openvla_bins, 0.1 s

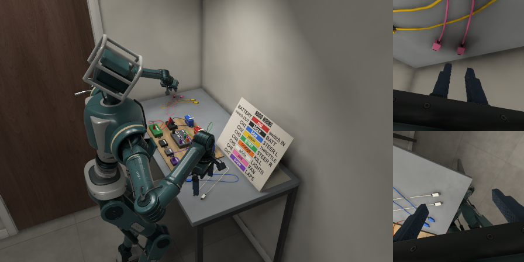R 27 204 1291, 0 82 57, -48 50 -72, 110. L -160 -285 2240, 19 30 93, -95 -17 25, 25. Base. Camera 1109, -1 -82 -57

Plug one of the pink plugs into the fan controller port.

128 128 128 128 128 128 255 129 131 133 128 128 128 57 128 128 128
